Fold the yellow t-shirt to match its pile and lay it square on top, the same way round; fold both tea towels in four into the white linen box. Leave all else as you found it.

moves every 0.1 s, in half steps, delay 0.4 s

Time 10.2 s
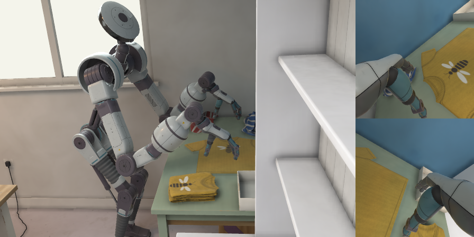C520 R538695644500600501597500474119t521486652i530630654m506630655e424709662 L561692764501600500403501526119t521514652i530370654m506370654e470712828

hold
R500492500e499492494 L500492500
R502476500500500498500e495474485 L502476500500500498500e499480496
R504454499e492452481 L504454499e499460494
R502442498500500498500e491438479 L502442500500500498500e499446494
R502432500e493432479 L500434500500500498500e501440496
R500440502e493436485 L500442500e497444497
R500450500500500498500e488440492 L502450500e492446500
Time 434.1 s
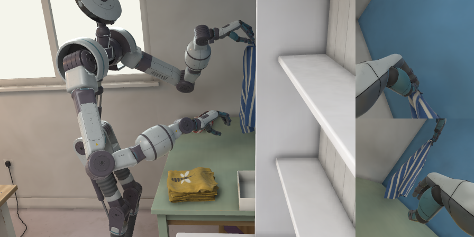C520 R546680690563571532563429532046t521525653i530591654m506591654e403677599 L590573728582558504442582496000t518451653i529437655m506435654e502644803

hold
hold
hold
hold
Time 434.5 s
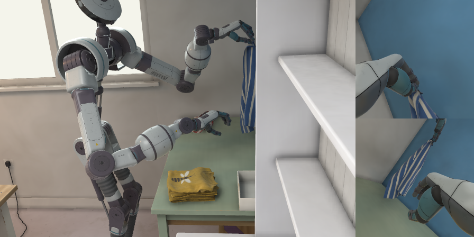C520 R546680690563571532563429532046t521525653i530591654m506591654e403677599 L590573728582558505442582496000t518451653i529437655m506435654e502644803

hold
hold
hold
hold
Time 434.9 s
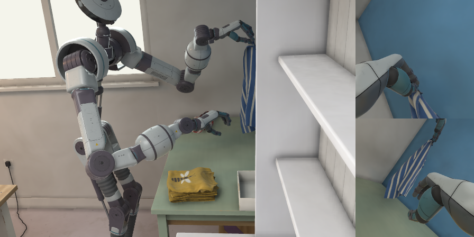C520 R546680690563571532563429532046t521525653i530591654m506591654e403677599 L590573728582558505442582496000t518451653i529437655m506435654e502644803

hold
hold
hold
hold
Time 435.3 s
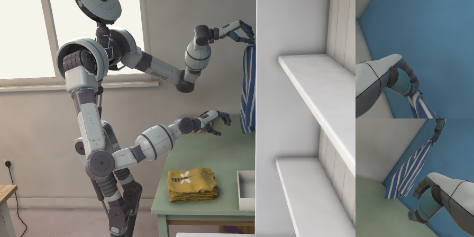C520 R546680690563571532563429532046t521525653i530591654m506591654e403677599 L590573728582558505442582496000t518451653i529437655m506435654e502644803

hold
hold
hold
hold
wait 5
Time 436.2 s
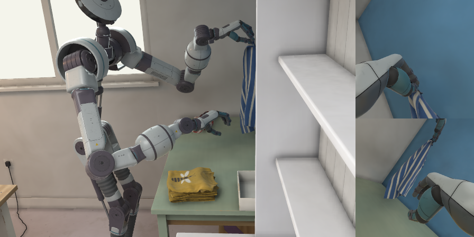C520 R546680690563571532563429532046t521525653i530591654m506591654e403677599 L590573728582558505442582496000t518451653i529437655m506435654e502644803

hold
hold
hold
hold
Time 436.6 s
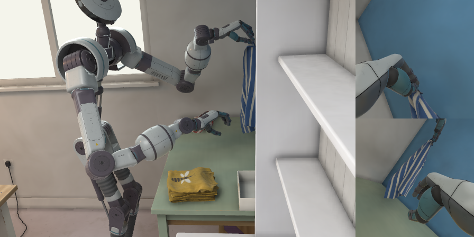C520 R546680690563571532563429532046t521525653i530591654m506591654e403677599 L590573728582558505442582496000t518451653i529437655m506435654e502644803

hold
hold
hold
R487500489498500502500t500502500i500499500m500499500 L489500488
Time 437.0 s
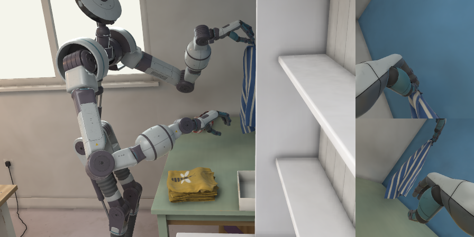C520 R546680690563571532563429532046t521525653i530591654m506591654e403677599 L590573728582558505442582496000t518451653i529437655m506435654e502644803

R472498476497502507500t500503500 L478500474
R457498465496504509500t501510499i500495500m500497500 L464500459502500500500
R452498460494504510500t500501500i500499500m500498500 L456500452
R450498460494504512500t500506499i500496499m500497499 L454502449e510504461
R450498460495504513500t499496500i500501500m500500501 L456502449e509502459
R450500462493504514500t499497501m500500501 L456504450e509504457
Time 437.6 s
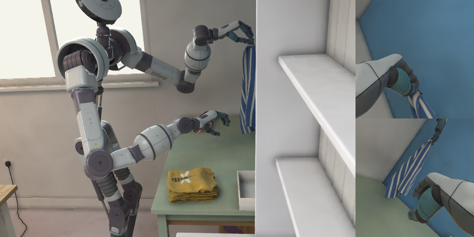C520 R543680687561573531565432533043t522527653i530590654m506590654e399675595 L587573725582558504442582496000t518451653i529437655m506435654e502645799

R453498465493504514500e474464457 L454504449e508506453
R454500469493504514500e477468460 L454506449e508506453
R457498473493504514500 L454506449e507504451
R460500476495504513500 L454512449e504508452
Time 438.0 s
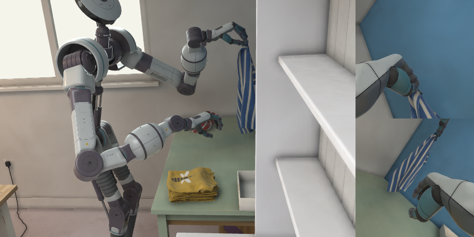C520 R532680678556579526572439533037t522530652i530587654m506588654e391669587 L577573714582557505443582497000t518451653i529437655m506435654e504646791

R463498480495506513500 L456516450e500508453
R465500483495506513500 L459522454500500502500e496512456
R470502484493506514500 L459528456e493516461
R475504487493506516500 L465540463499500504500e487522470
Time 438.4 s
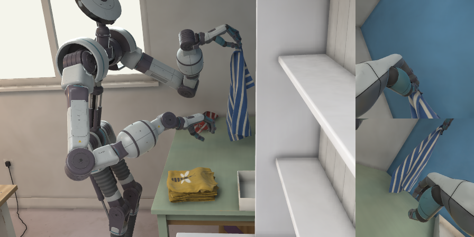C520 R522680672548585520578448534041t521527654i530588654m506588655e386664580 L567575703582557505443582497000t518451653i529437655m506435654e505647781

R482504492494506518500 L475546471499500504500e482524484
R494506501495506515500 L499552494499500506500e479526507
R505508511496506511500 L520554516500500508500e478524530
R510510518496504509500 L538550532500500508500
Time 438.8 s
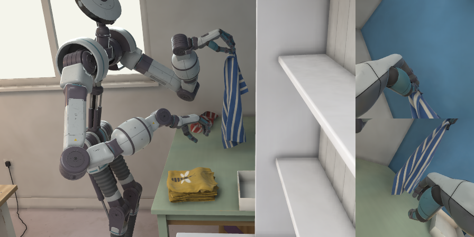C520 R514681668541590515584457532040t521527654i530588654m506588655e384661577 L558580694582558505442582497000t518451653i529437655m506435654e503651773

R513506522495504507500 L543540537500500508500
R513506522497502507500 L545538537500500508500
R513508520497502507500 L545538535499500506500
R513506520499504506500 L543536537499500504500e485506551
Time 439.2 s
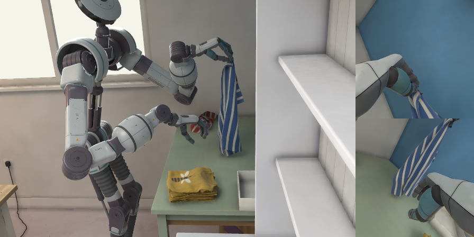C520 R513682668532594511589466529040t521527654i530588654m506588655e389663579 L559591693579562505438579497000t518451653i529437655m506435654e499656778

R513508522499504504500 L544534539499500504500
R514508524497502505500 L546532541499500504500
R515508523497502505500 L545536537499502506500
R517508521497504507500 L545536537499502506500
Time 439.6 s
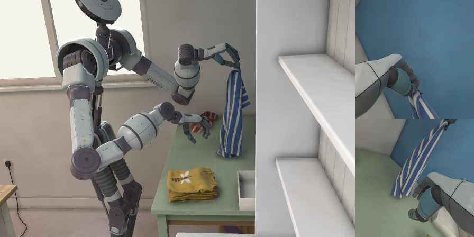C520 R516684673528596508592471528040t521527654i530588654m506588655e395667584 L568599701575566505434575496000t518451653i529437655m506435654e495658787

R517510523497504507500 L543536535499500506500e486498540
R518510525497504507500 L543538537499500506500
R520508526499504506500 L545538537500500508500
R520510526499504506500 L546540539500500508500
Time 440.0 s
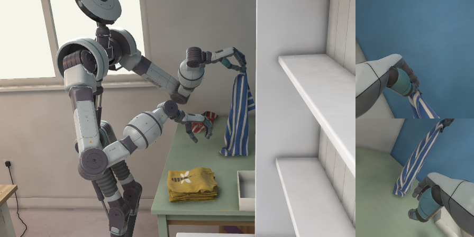C520 R518686677524597507593475526040t521527654i530588654m506588655e402671590 L578607709572569504431572496000t518451653i529437655m506435654e492659795

R522512526499502504500 L543536537500500508500
R523512528497502505500 L543536537500500508500
R525512527497504507500 L543534537499500506500e494492530
R527510529497504507500 L545536537499500506500
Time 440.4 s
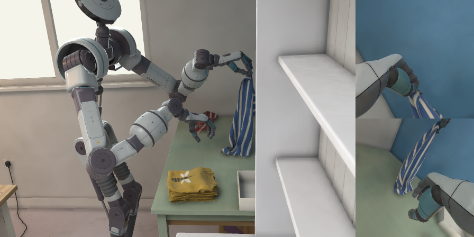C520 R522688682519598505595480524040t521527654i530588654m506588655e409674597 L587615717568573504427568496000t518451653i529437655m506435654e490659802

R529514528497504507500 L546536539498500509500
R527510527 L543530535497502507500
R522510526499502504500e532502524 L536526531499502506500
R519508520499502504500 L528522524
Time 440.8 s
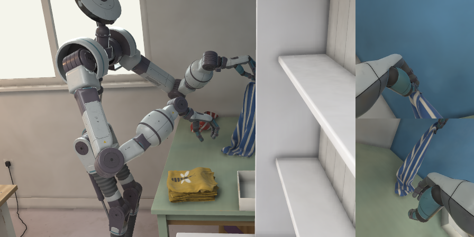C520 R527690688515599504596485522040t521527654i530588654m506588655e416676604 L596623725564577505423564496000t518451653i529437655m506435654e489658807

R516504515 L523516519501500504500
R508504508 L513510511
R501502504500500500500
L498498500
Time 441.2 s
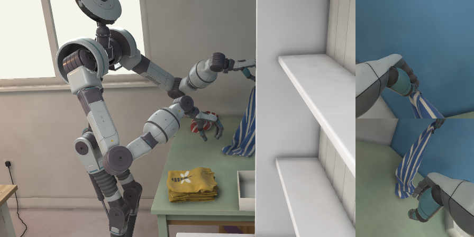C520 R532693694511599502597489520040t521527654i530588654m506588655e424677610 L605630732560580504420560496000t518451653i529437655m506435654e488657811

hold
L500500500
hold
hold
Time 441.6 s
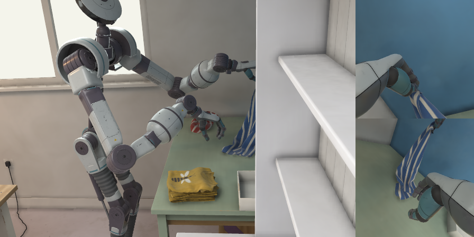C520 R534694695510599502597490520040t521527654i530588654m506588655e425677611 L607631734559581504419559496000t518451653i529437655m506435654e488656811

hold
L500500500
hold
hold
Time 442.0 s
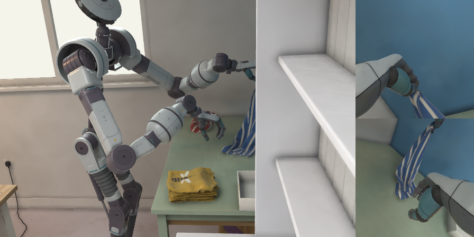C520 R534694695510599502597490520040t521527654i530588654m506588655e425677611 L607631734559581504419559496000t518451653i529437655m506435654e488656811

hold
hold
hold
hold
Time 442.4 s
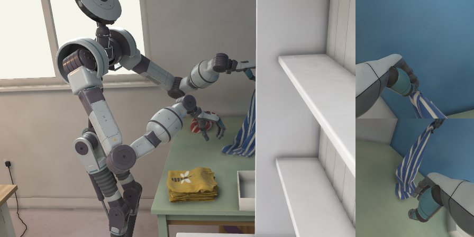C520 R534693695510599502597490520040t521527654i530588654m506588655e425677611 L607631734559581504419559496000t518451653i529437655m506435654e488656811

hold
R510502508500508502500t500502500i500499501m500499500
R518502516500516502500
R526506523501524504500
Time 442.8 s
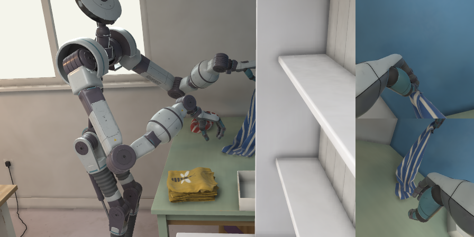C520 R534694695510599502597490520040t521527654i530588654m506588655e425677611 L607631734559581504419559496000t518451653i529437655m506435654e488656811

R529512526499528504500
R529518528499530504500 L500500500
R527520529499530504500
R527524529499530504500
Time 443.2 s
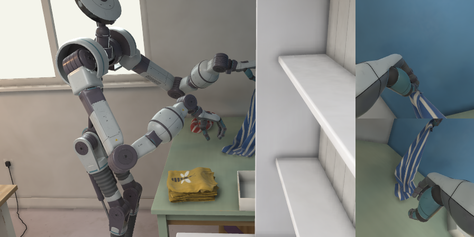C520 R536694697509600502599491512038t521529654i530588655m506588655e427679618 L607631734559581504419559496000t518451653i529437655m506435654e488656811

R527528527499530504500
R524534525499532504500e518506562
R524538523498530502500
R521538520500526502500
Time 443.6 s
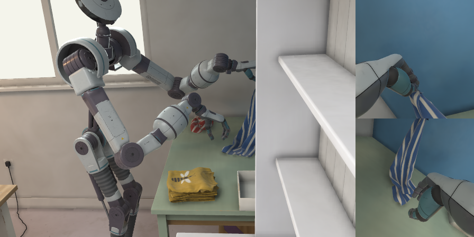C520 R542698703505600501599495491038t521529654i530587655m506587655e433682632 L607631734559581504419559496000t518451653i529437655m506435654e488656811

R514538515500522502500
R510530510500518502500
R508522508500514500500
R505514503
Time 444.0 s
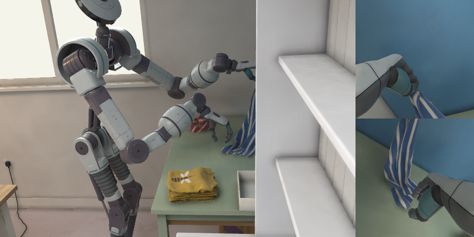C520 R547705708502600500595498470038t521529654i530587655m506587655e436683645 L607631734559581504419559496000t518451653i529437655m506435654e488656811

hold
hold
hold
hold
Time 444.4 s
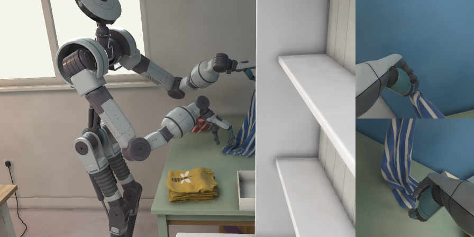C520 R549711710500600500591500458038t521529654i530587655m506587655e436684651 L607631734559581504419559496000t518451653i529437655m506435654e488656811

hold
hold
hold
hold
hold
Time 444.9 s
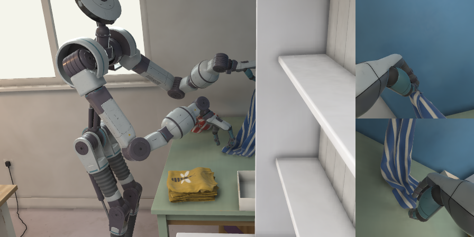C520 R549712710500600500591500458038t521529654i530587655m506587655e436684651 L607631734559581504419559496000t518451653i529437655m506435654e488656811

R498508502
R497516505
R495522507500500502500
R497522507 L500500500
R497520505
R497516503
R498510502
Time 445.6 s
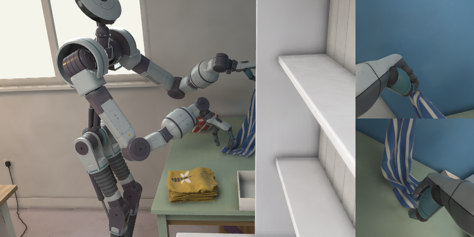C520 R548714710500600500591500458038t521529654i530587655m506587655e435685651 L607632734559581504419559496000t518451653i529437655m506435654e488656811

hold
R500500500
hold
hold
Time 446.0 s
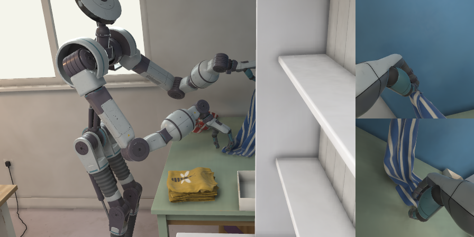C520 R548718711500600500591501458038t521529654i530587655m506587655e434686652 L607632734559581504419559496000t518451653i529437655m506435654e488656811

R500502500
R500504500
R500506500
R500508500
R500508500
R500506500
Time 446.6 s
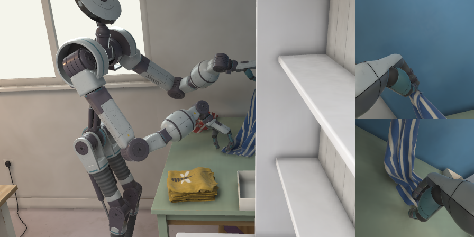C520 R548718712500600500591500458038t521529654i530587655m506587655e434686652 L607631734559581504419559496000t518451653i529437655m506435654e488656811

R500506500
R500506500
hold
R500504500498500500500i500499500
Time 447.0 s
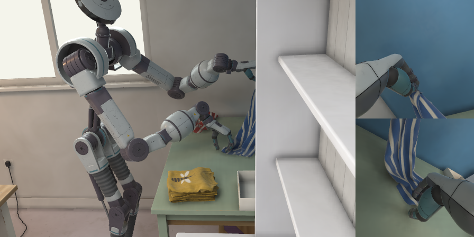C520 R548720712500600500591501458038t521529654i530587655m506587655e434686652 L607632734559581504419559496000t518451653i529437655m506435654e488656811

Ri500499499
hold
Rt500503500i500496500m500498500
Rt500506500i500496500m500494500
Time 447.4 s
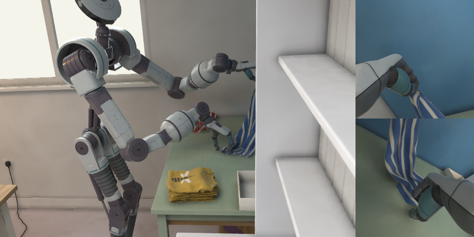C520 R548720712500600500591500458037t521529654i530587655m506587655e433686652 L607631734559581504419559496000t518451653i529437655m506435654e488656811

Ri500495500
Rt500507500i500494500m500495500
Rt500506500m500494500
Rt500507499i500495500
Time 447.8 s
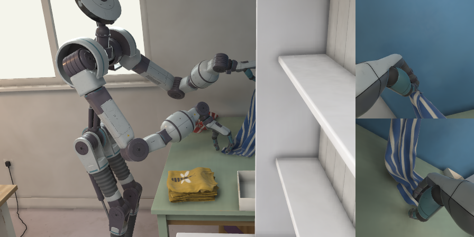C520 R548720712500600500591500458035t521530654i530584655m506586655e434686652 L607632734559581504419559496000t518451653i529437655m506435654e488656811

Rt500507499i500494500m500494500
Rt500507500i500494500m500494500
Rt500505500i500494500m500495500
Rt500505500i500494500m500495500
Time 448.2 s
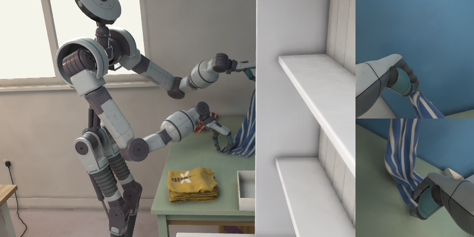C520 R548720712499600500591500458023t521535654i529578655m506578655e434686652 L607631734559581504419559496000t518451653i529437655m506435654e488656811

R500506498t500507500i500494500m500494500
Ri500493500
Rt500508499i500492499m500494500
R500508500t500509499i500493499m500494500
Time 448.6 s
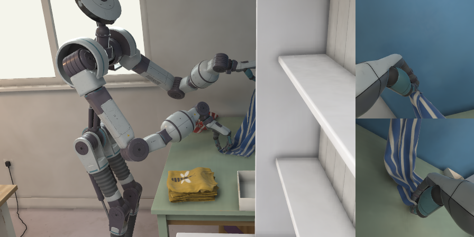C520 R548720712500600500591500458010t521541654i529571655m506572655e434686652 L607631734559581504419559496000t518451653i529437655m506435654e488656811

Rm500494500
Rt501511497i500491497m500497499
Rt502523492i499485494m501493496
R498506498t504534486i498478490m501490494
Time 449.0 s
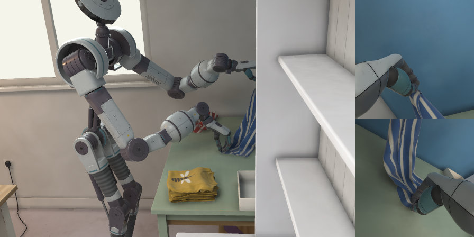C520 R548720712500600500591500458000t521546654i530565656m506565655e434686652 L607631734559581504419559496000t518451653i529437655m506435654e488656811

Rt505537484i498476489m501489494
hold
R500506500i496477490
hold
hold
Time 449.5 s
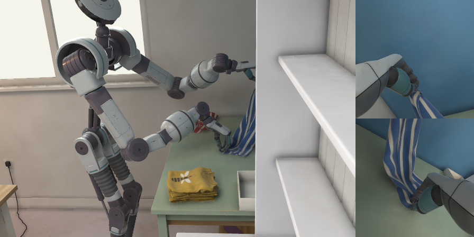C520 R548720712500600500591500458000t521547654i532563655m506563655e434686652 L607632734559581504419559496000t518451653i529437655m506435654e488656811

Rt504536485
R500508500
hold
hold
